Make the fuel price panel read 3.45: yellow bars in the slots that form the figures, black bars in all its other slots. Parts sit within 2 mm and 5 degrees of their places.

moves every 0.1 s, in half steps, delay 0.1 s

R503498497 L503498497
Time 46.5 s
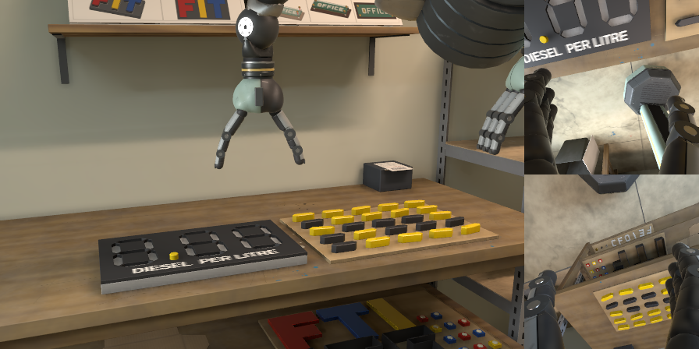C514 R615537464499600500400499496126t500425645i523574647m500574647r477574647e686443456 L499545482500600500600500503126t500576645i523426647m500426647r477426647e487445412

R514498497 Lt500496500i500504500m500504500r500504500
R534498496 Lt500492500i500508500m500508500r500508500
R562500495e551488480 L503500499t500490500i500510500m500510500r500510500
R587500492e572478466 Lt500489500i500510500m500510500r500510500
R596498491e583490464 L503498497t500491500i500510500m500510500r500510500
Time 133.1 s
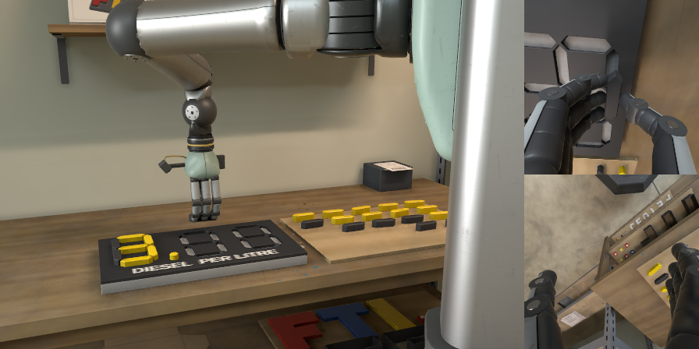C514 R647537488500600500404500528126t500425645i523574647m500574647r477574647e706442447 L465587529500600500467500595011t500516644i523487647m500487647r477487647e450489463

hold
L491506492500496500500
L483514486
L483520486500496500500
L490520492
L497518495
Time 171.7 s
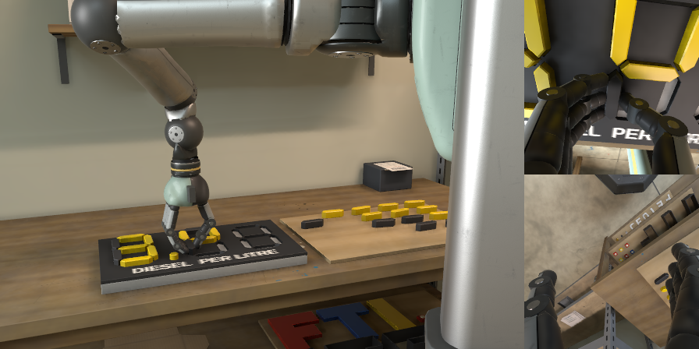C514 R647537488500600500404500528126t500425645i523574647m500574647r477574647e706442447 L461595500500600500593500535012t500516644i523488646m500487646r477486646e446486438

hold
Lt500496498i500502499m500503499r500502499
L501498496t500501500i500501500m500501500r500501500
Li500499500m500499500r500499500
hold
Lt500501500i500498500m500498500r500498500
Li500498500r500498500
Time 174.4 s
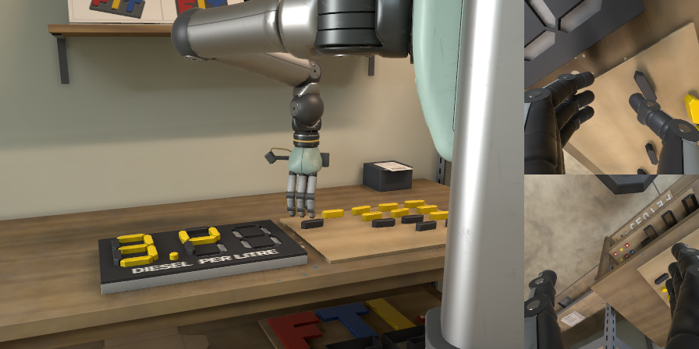C514 R647537488500600500404500528126t500425645i523574647m500574647r477574647e706442447 L530587539499600500521501598040t500530645i523472646m500472646r477472647e475490501

L592498548500466500500e586488565
Re501504504 L592496550502464500500e589494562
L592500548502466500500e594494557
L590500548502466500500e597490552
Re500500502 L592502550502466500500e605484543
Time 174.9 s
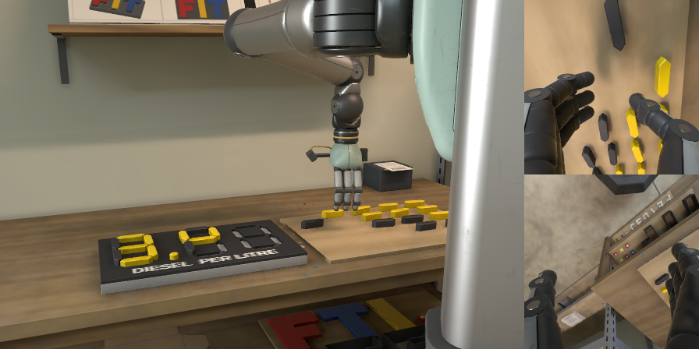C514 R647537488500600500404500528126t500425645i523574647m500574647r477574647e706442447 L558587555500600499485501599040t500530645i523472646m500472646r477472647e499487516

L586512547500466500500e607500537
L568520537502468500500e585516522
L546524522502474500500
L522514511502486498500
hold
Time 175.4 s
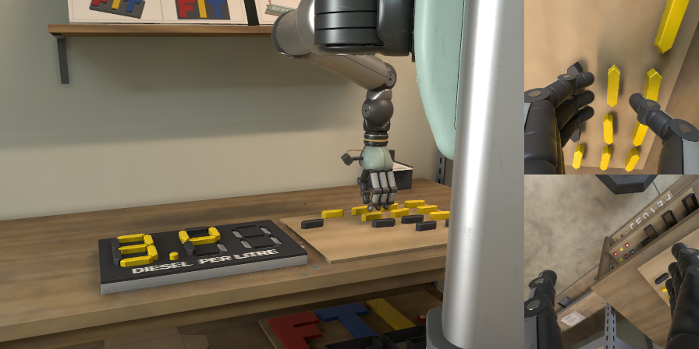C514 R647537488499600500404499528126t500425645i523574647m500574647r477574647e706442447 L571592562499600499464500593040t500530645i523472646m500472646r477472647e518490522

hold
L498498498500500500500
hold
hold
hold
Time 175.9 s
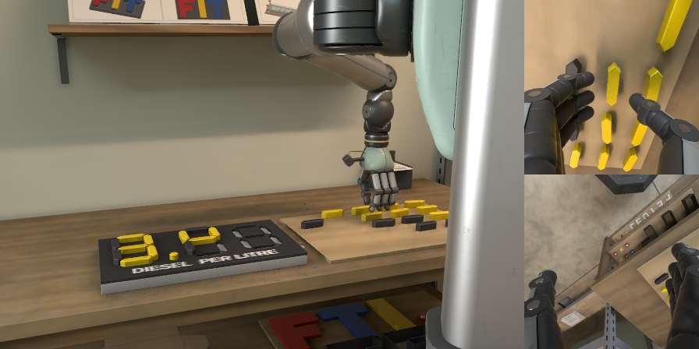C514 R647537488499600500404499528126t500425645i523574647m500574647r477574647e706442447 L571592562499600499464500593040t500530645i523472646m500472646r477472647e518490522

hold
L497498497
hold
hold
hold
L500514498500498500500t500497500i500503500m500503500r500503500
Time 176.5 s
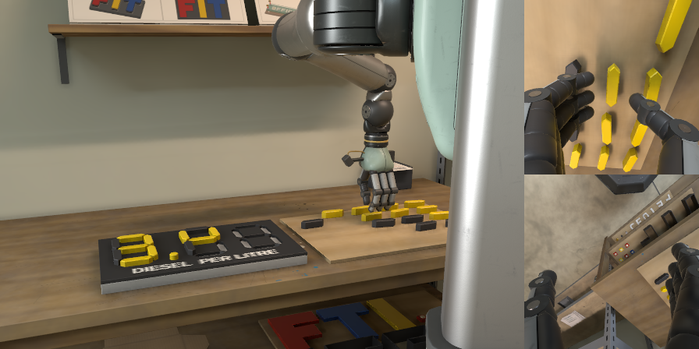C514 R647537488499600500404499528126t500425645i523574647m500574647r477574647e706442447 L571592562500600500464500593040t500530645i523472646m500472646r477472647e518490522

L500530498t500494500i500507500m500507500r500507500
L498530498502498498500t500491500i500510500m500510500r500510500
L498522498t500489500i500511500m500511500r500512500
L498510498t500489500i500512500m500512500r500512500
Lt500490500i500505500m500505500r500505500
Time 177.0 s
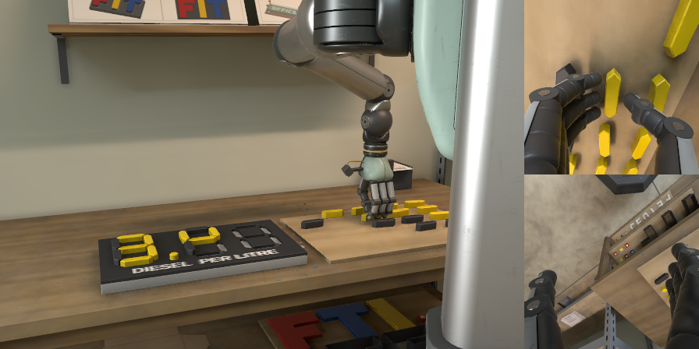C514 R647537488499600500404499528126t500425645i523574647m500574647r477574647e706442447 L571598563500600500463500593015t500518645i523485647m500486647r477486647e518493522

Lt500496500i500505500m500505500r500505500
Lt500499499i500501499m500501499r500501499
L500500498t500496498i500503499m500504499r500504499
L500496498t500492496i500504498m500505498r500505498
L499476496500496500500t500491496
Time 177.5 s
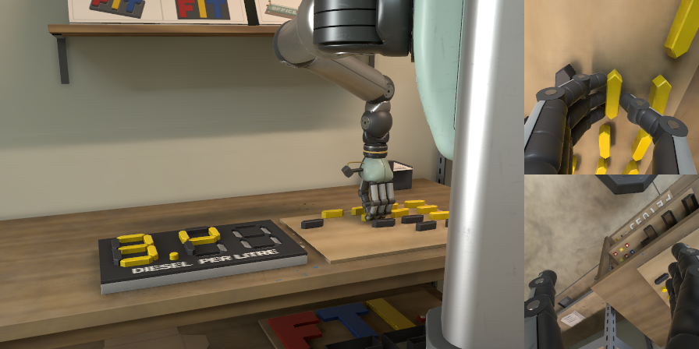C514 R647537488499600500404499528126t500425645i523574647m500574647r477574647e706442447 L571598562500600500463500593012t500517645i523486646m500487647r477487647e518493522

L493454492500490500500i500505498m500505498r500505498
L475452482500480500500
L455460472500470500500
L437472460500464500500e432486483
Re500504502 L424480453500462500500e425474476
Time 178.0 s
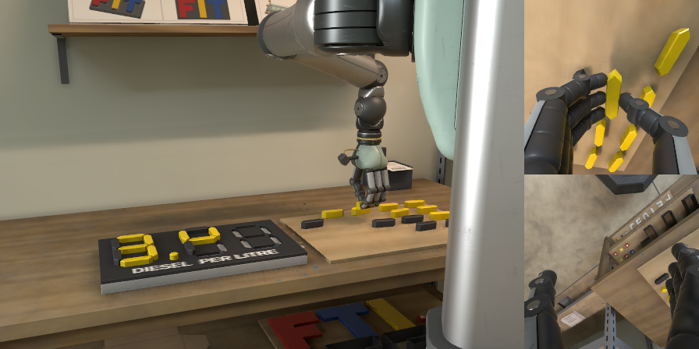C514 R647537487499600500404499528126t500425645i523574647m500574647r477574647e706442447 L562588557500600501444499583012t500516644i523487646m500487646r477487646e506488519

L419488448500462500500e421478469
L421494448498464500500
L421500448498464500500
L419500448500464500500
L417498448500464502500
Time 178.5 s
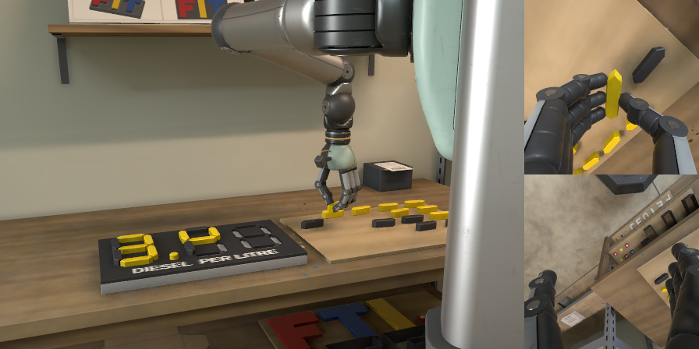C514 R647537488499600500404499528126t500425645i523574647m500574647r477574647e706442447 L540587543500600501419500558012t500516644i523487646m500487646r477487646e483486507

L421498448500464500500
L423498449500464500500
L421498446498464500500
L420498446498464502500
L421498448500464502500
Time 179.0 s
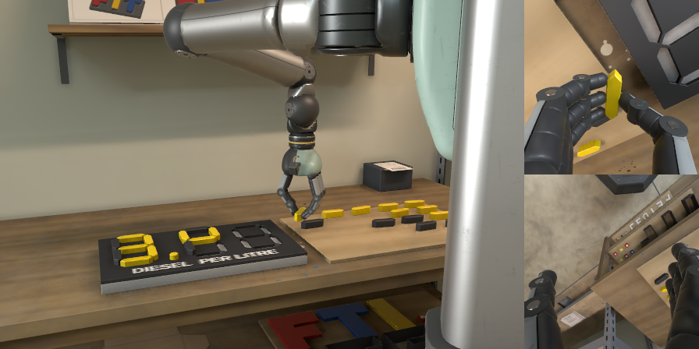C514 R647537488499600500404499528126t500425645i523574647m500574647r477574647e706442447 L518587530500600500404500527012t500516644i523487646m500487646r477487646e464488489

L421498448500464500500
L421498448500464500500
L421498448500464500500
L421498448500464502500
L423498449500464502500
